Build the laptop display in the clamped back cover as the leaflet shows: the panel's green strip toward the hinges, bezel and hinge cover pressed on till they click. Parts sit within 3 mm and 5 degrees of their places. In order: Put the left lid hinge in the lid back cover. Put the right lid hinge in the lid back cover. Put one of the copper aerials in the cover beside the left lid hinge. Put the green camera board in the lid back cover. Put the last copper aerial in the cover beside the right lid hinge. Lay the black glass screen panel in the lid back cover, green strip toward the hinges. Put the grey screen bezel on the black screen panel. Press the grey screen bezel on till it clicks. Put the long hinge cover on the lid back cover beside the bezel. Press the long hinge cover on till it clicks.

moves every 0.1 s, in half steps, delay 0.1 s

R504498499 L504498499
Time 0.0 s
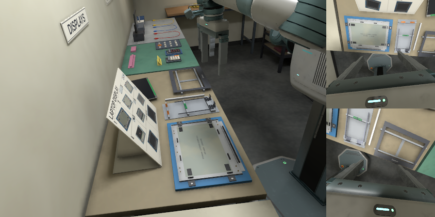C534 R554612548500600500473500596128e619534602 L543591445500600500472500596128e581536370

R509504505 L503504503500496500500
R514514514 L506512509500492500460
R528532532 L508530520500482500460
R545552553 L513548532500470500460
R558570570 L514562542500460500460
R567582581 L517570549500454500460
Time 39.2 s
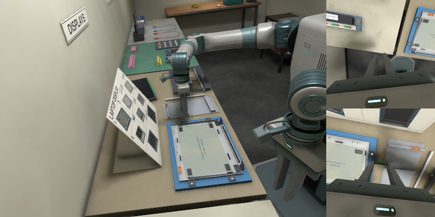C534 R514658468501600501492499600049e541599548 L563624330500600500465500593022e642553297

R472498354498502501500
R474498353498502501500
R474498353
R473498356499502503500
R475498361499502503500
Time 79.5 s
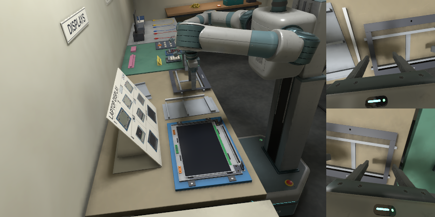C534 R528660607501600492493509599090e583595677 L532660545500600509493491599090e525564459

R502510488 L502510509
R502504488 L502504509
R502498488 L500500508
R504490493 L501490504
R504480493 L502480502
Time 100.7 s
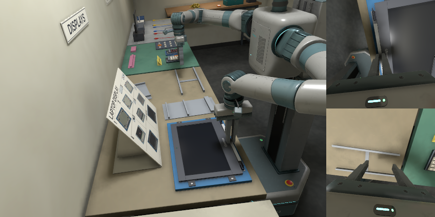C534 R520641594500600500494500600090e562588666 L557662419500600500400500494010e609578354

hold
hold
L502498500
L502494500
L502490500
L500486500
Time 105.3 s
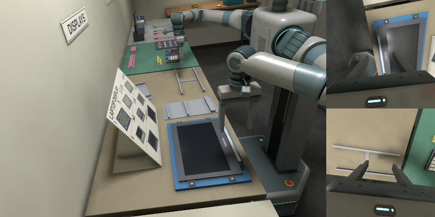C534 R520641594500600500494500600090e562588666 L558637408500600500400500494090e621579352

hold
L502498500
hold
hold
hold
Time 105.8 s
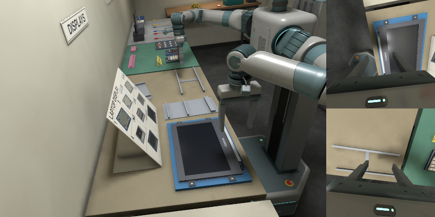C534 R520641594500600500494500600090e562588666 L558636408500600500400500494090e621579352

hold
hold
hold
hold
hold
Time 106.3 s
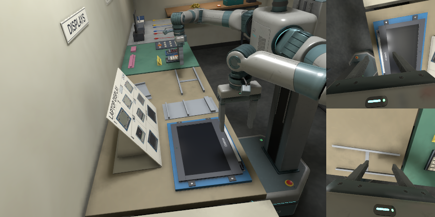C534 R520641594500600500494500600090e562588666 L558636408500600500400500494090e621579352

done
